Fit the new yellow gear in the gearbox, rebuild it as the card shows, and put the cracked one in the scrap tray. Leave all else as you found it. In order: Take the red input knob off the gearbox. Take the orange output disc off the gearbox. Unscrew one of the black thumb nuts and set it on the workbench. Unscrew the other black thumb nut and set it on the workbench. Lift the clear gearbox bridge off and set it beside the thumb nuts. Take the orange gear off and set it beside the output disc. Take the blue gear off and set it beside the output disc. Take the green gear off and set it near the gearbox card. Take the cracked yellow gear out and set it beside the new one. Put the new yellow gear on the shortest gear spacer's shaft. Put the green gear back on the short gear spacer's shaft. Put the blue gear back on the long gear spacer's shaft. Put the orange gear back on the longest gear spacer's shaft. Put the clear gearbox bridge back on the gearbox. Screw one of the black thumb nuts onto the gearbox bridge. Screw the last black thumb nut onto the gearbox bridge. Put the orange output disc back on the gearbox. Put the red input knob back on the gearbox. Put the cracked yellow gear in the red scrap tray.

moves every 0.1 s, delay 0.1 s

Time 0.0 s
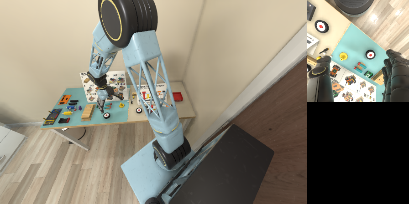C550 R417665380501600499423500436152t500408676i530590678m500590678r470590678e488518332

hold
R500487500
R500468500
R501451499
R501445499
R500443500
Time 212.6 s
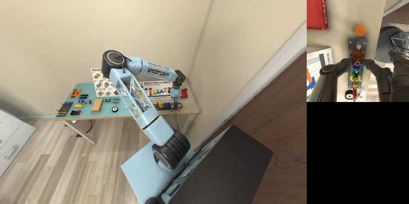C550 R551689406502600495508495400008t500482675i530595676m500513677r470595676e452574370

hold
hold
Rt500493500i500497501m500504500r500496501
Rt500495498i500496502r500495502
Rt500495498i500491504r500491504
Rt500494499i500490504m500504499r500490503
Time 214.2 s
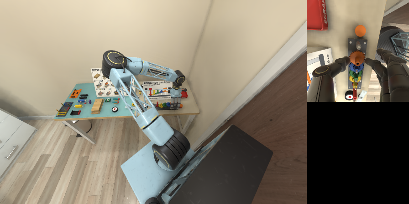C550 R551689406502600495508495400043t500465676i530561685m500531678r470560685e451574370

R484482498500503500500i500493500r500491500
R469476496500504500500
R457474495500504500500i500496499r500496499e468490460
R450476495500504500500i500496499r500496499e465493455
R447480494500505500500i500496499r500496499e466495453
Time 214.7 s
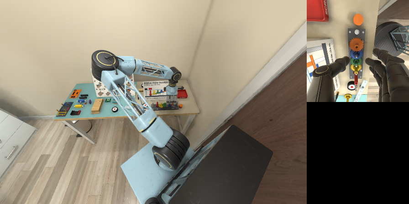C550 R537679405502600496502496400044t500465676i530552685m500532678r470549684e438568353

R446485494499505501500i500496499r500496499e468497454
R446490494499504501500i500496499r500496499e471501457
R446501495499504501500i500496499r500496499e473507460
R446510495499504501500i500496499r500496499e474512463
R445517494500504500500i500496499r500497499
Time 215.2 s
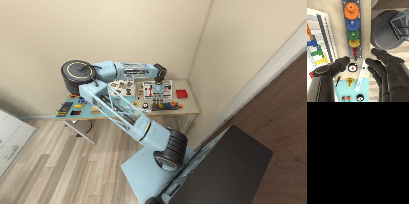C550 R508674401501600495493496400044t500465676i530545683m500532678r470543683e423571330

R446519494500504500500i500496499r500497499
R446520494500504501500i500496499r500497499
R448520495500504501500i500497499r500497499e483516470
R449524495500504501500i500497499r500497499e483519472
R453528495500504501500i500497499r500497499e486520477
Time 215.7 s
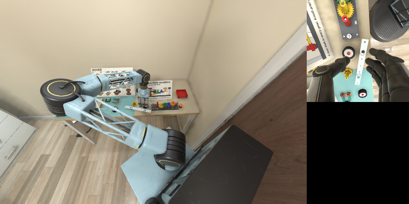C550 R479685398501600495486496401044t500465676i530540682m500532678r470538681e412580312

R465526496500504501500i500497499r500497498e490516485
R478519497500504501500i500497499e494512492
R489510499500503501500i500497498r500498498
Rr500498499
Ri500498498r500498499
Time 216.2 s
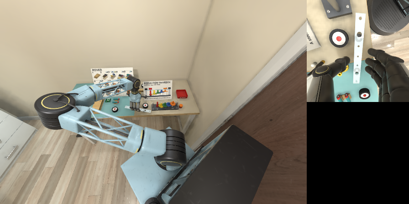C550 R465695396501600495479495402044t500465676i530535680m500532678r470534679e408586307

Ri500498499
Ri500498499
hold
hold
R500509501
R500518501
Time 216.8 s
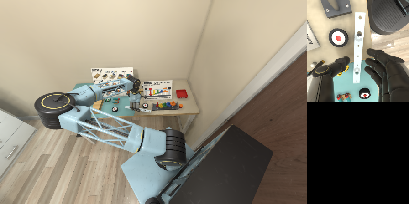C550 R465695396500600495479495402044t500465676i530533678m500532678r470533678e408587307

R500519501
R500513500500501500500
R500506500
R500502500
hold
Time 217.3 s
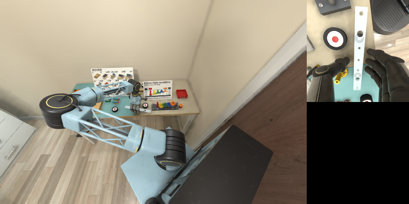C550 R465702397500600495478495403044t500465676i530533678m500532678r470533678e408590309

hold
Rt500508501i500496501m500496501r500496501
Rt500509501i500495501r500495501
Rt500510500i500494501m500495501r500494501
Rt500511499i500493500m500494500r500493500
Rt500511499i500492499m500493500r500492499
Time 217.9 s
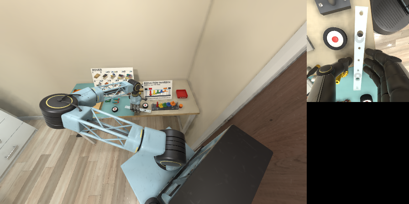C550 R465702397500600495478495403028t500475676i530527679m500527679r470527679e408590309

Rt500511498i500492499m500493499r500492499
Rt500512498i500491498m500493499r500491498
Rt500513497m500492498
hold
hold
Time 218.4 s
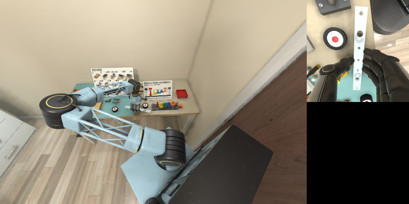C550 R465702397500600495478495403023t500478678i530524679m500524679r470524679e408590309

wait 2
R500497500
R502492499
R508486497500498500500e502492497
R516481494500496500500e504488499
R528477491500495500500e507483503
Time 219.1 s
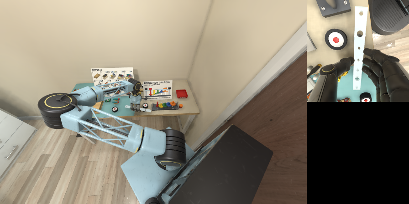C550 R467698396500600495480495402023t500478678i530524679m500524679r470524679e409586308

R540474489500495500500e510479508
R547474490500496500500e512479514
R550474492500496500500e514479520
R550475497500495500500e516481525
R549477501500495499500
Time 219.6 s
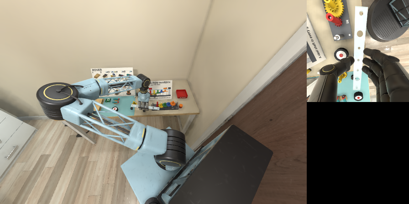C550 R490684391500600496489496401023t500478678i530524679m500524679r470524679e416575317

R548482506499496499500
R549486510499496499500
R549493516500495499500e523494544
R547500519500495499500e524500547
R543507522500496499500e526504548
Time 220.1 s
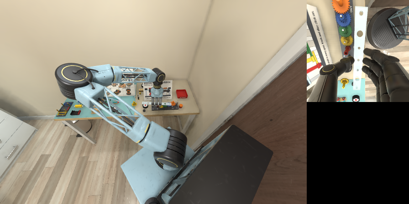C550 R516677396501600495498495400023t500478678i530524679m500524679r470524679e428569339

R540511523500496500500e526506545
R530512520501495500500e520507535
R519511514501496499500
R508506506501498499500
R502502502
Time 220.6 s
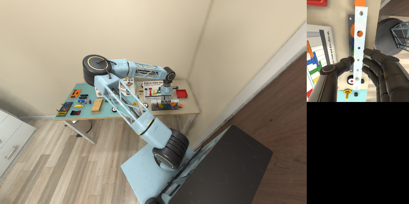C550 R532683406501600495505495400023t500478678i530524679m500524679r470524679e437572355

hold
hold
hold
hold
R500500500499499499500
R500501500
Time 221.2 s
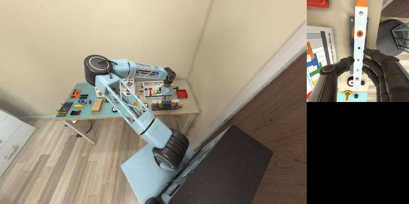C550 R532683406502600495506495400023t500478678i530524679m500524679r470524679e437572355

R500502500
R501502500
R500503500
R499503500
R500503499
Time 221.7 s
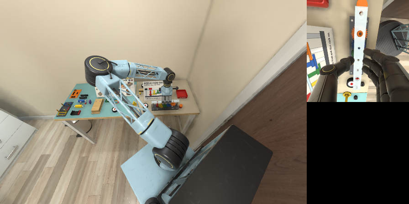C550 R532684406502600495506495400023t500478678i530524679m500524679r470524679e437573355

R500503500
hold
hold
R500500500
R500497499
R500495499
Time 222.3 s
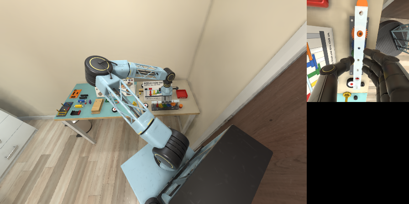C550 R532684406502600495506494400023t500478678i530524679m500524679r470524679e437573355

R500494500
hold
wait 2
R500499500
R500499500500501500500
R500501500
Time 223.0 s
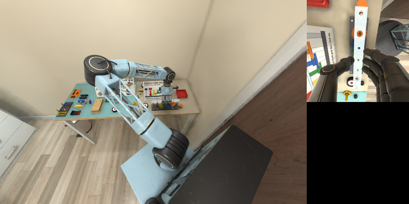C550 R532682406502600495506495400023t500478678i530524679m500524679r470524679e437572354

R500503500
R500503500
R500503499
R500504499
R500504500
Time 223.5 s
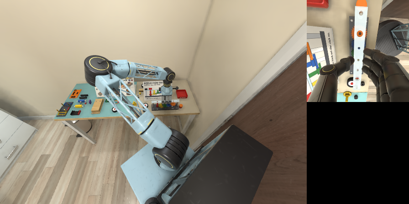C550 R532684406502600495506495400023t500478678i530524679m500524679r470524679e437573355

hold
hold
hold
R500502500
R500503500
R500504500
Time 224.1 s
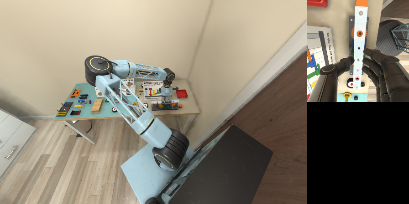C550 R532685406502600495506494400023t500478678i530524679m500524679r470524679e437573356

R500503500
R500504500
R500504500
R500504500
R500503500
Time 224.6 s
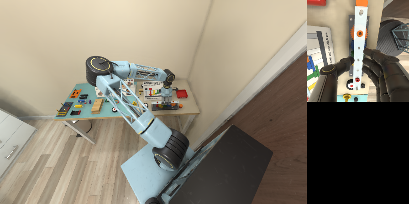C550 R532687406502600495506494400023t500478678i530524679m500524679r470524679e437574356

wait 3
Rt500507498i500496499m500496499r500496499
Rt500501500i500499500m500499500r500499500
Rt500499500i500499500m500501500r500499500
Ri500499500r500499500
Rt500499500m500501500
Rt500499499i500505501r500505501
Rt500494498i500557501m500504499r500557501
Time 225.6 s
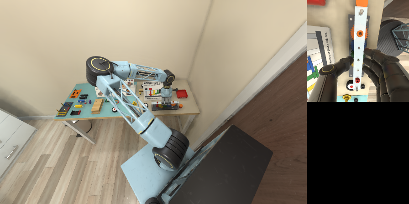C550 R532688406502600495506494400027t500475678i530525680m500526679r470525680e437574357

Rt500491497i500578492m500506499r500580491
R500495500t500492498i500564489m500508499r500564489e498501498
R499489500500499500500i500537485m500505499r500537485
R495485499501493500500t500498500i500522487m500501500r500524485
R489483497501486500500i500516490m500498500r500518488
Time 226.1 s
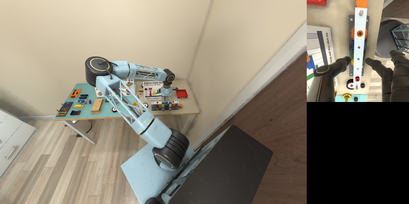C550 R531685406502600495507495400043t500467676i530605671m500533678r470606671e437572354

R480482494501483500500i500513491r500514490
R472482492501483500500t500501500i500510492r500508493
R466483490500483501500i500507494e485484461
R464486490500482501500i500505496r500502498e485487461
R464492491500482501500r500503497
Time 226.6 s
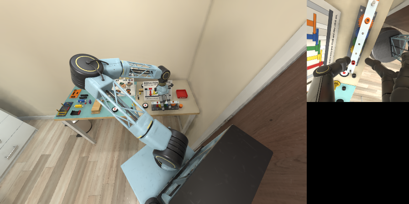C550 R518675402503600497538497408041t500467676i530623658m500531678r470620661e430563335

R464498490500483501500r500503497
R464507490501483501500r500505496
R463516490501483501500e489499472
R463525491500483501500r500505496e488505479
R464532491500483501500r500504497e489508485
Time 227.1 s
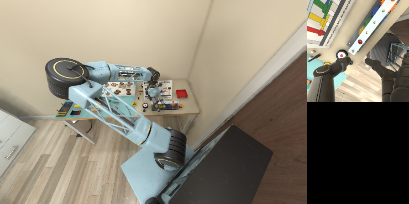C550 R498679397502600499566498425040t500467676i530625657m500531678r470622659e425561320

R466535491501483501500r500502498
R469535491501483501500
R476530493501482501500
R485524496501484501500r500502498
R493513498501490501500
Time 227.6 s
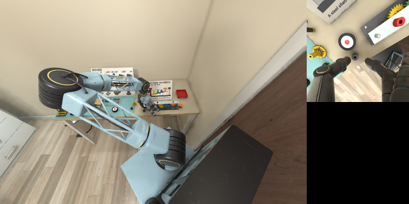C550 R483696393502600500587499450040t500467676i530625657m500531678r470623659e421565316

hold
hold
hold
hold
R500510500m500499500r500502498e496509505
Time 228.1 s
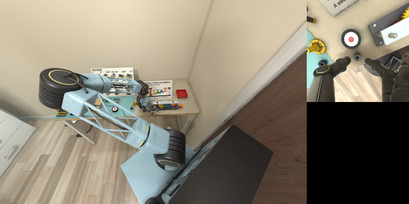C550 R482699392501600501589500455040t500467676i530625657m500531678r470623659e421565316

R499518500t500505499i500498501m500493498r500501499e494514508
R498517500t500501500i500499500m500499500r500502498e496512507
R499509500t500503499m500495499r500502498
R500504499t500500501i500502499m500501501r500504497
Rm500501501
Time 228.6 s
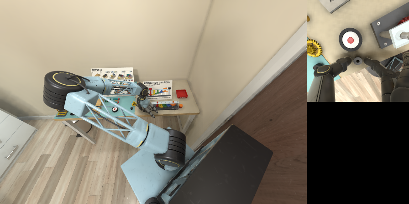C550 R481705392501600501589500455034t500470675i530624657m500527677r470622659e419569319

Rm500502501r500502498
Rr500501499
Rt500499500
Rm500503501
Rt500502500m500500501
R500501500t500504500m500497501
R501499500
Rt500505500m500495500
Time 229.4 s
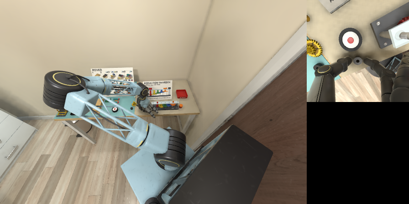C550 R481704392501600501589500455030t500472676i530624657m500526678r470625657e419569319

Rt500505500m500494500
Rt500505500m500495500
Rt500505500m500495500
Rt500503499m500494498r500499501
Rt500509496i500497503m500484493r500494505
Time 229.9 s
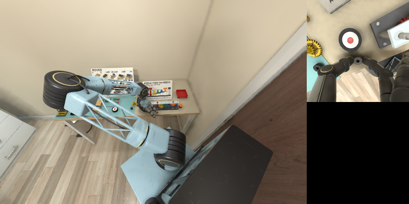C550 R481704392501600501589500455022t500477676i530624657m500522679r470625657e419569319

Rt500515494i500493506m500475489r500493506
Rt500516494i500490508m500474489r500492506
Rt500516494r500492506
R500499500i500492506r500492506
R500494500i500492505r500492505
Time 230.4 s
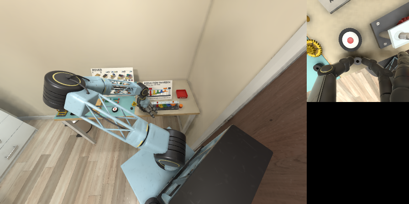C550 R481704392501600501589500455019t500477675i530614666m500520677r470613666e419569319

R501487500500501500500i500492505r500492505
R506475502499505500500i500492505r500492505
R513466507499509500500i500492505r500492505e508485496
R523461512500511500500i500493504r500492505e511486504
R532461517500512500500e513486513
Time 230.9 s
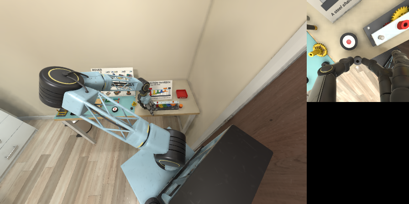C550 R486690395501600501584500445019t500477675i530601674m500520677r470601674e423562317

R537465519500512500500e515489521
R536473519499512500500e513495524
R527486514499512500500i500498500e509501522
R517497509500511500500e503506517
R509506504i500498501e499507511
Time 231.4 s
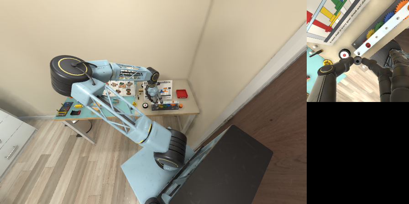C550 R502679403500600500570500428019t500477675i530597675m500519677r470598675e428560327

R503509502500502499500i500497501e499506507
R501508500e499504503
Re499502500
hold
hold
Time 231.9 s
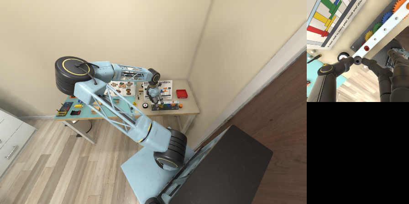C550 R503681403501600500568499427019t500477675i530594676m500519677r470598676e428562329

hold
R500500501
hold
R500500501
hold
R500502500
R500504500
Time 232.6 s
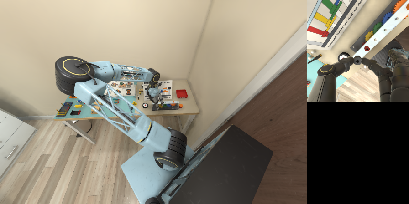C550 R503681404501600500568499427019t500477675i530594676m500519677r470598676e428562330

R500505500
R500505500
hold
hold
hold
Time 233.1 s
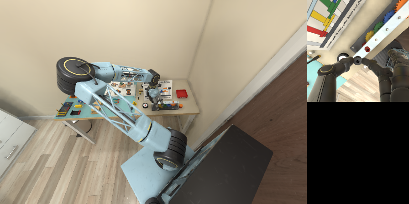C550 R503684404501600500568499427019t500477675i530594676m500520678r470598676e428563331

R500500501500518500500
R500500501500536501500e488516500
R499500501501543501500
R500500501501543500500
R500500500500543500500e489520500
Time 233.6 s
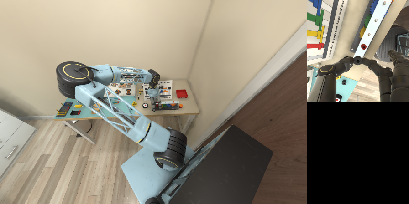C550 R502684404501600501526500403019t500478675i530594676m500520678r470598676e423570330

R499500501500543500500
R499500501500543501500
R499500501500543501500e491518501
R499500501500543500500
R498500501500542500500
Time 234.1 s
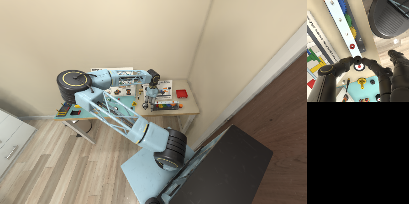C550 R502684404501600500448501414019t500478675i530594676m500520678r470598676e418580330

R499499501501533501500
R499497501500516500500e497506499
R499496501500504500500
hold
hold
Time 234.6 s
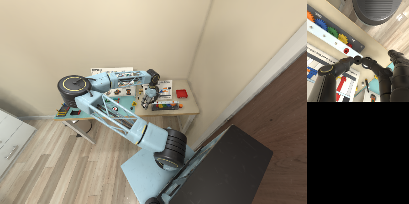C550 R502683404501600500420501440019t500477676i530594676m500520678r470598676e417583331

R499499500500496500500t500508497m500487495
R500500500500493500500t500499500m500499500
R500500501501492500500m500501500
R500500501501490500500
R500500500500480500500t500499500m500500499e501495499
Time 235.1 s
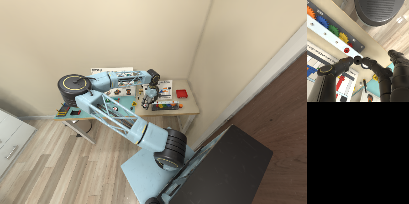C550 R502683404501600501426501433023t500476676i530594676m500522678r470598676e418581331

R500500500500468500500m500500499
R500500500500462500500t500495500i500502499m500504500r500502499
R501500499500461500500t500494500i500515493m500507500r500514492e507484499
R501500499500461499500t500495500i500517491r500516491
R500499500500464499500i500519488m500503500r500514491
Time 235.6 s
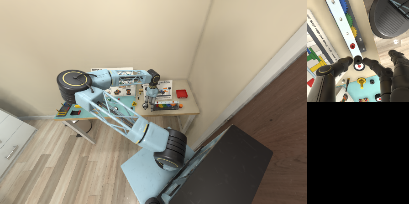C550 R502684404501600500478501402033t500471676i530603672m500527678r470606671e421574330

R500499500500477500500i500515489r500508494
Ri500513490r500505496
Rr500505496
Rr500505496
R501500500i500502498r500505496
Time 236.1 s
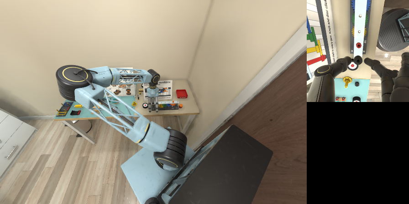C550 R502683404501600500506500400036t500469676i530623658m500529678r470617664e423571330

Rr500505496
Rr500505495
hold
R496500498r500504496e496503495
R488499494e492503486
R490499492
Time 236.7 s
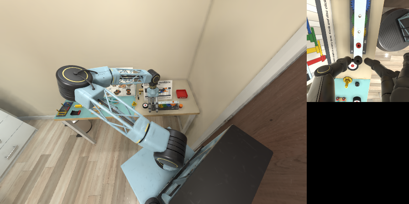C550 R501683403501600501505500400036t500469676i530624657m500529678r470620661e421571328

R505499495
R520500496
R525500491
R519500480
R510501471t500504499e498495491
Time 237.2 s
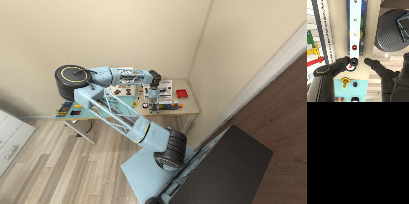C550 R507683399501600501505501400040t500465677i530624657m500529678r470621660e424569330

R497501469t500506499
R485500474t500507499
R479500487
R477500503t500501500
R481500517t500499500r500505496e494509497
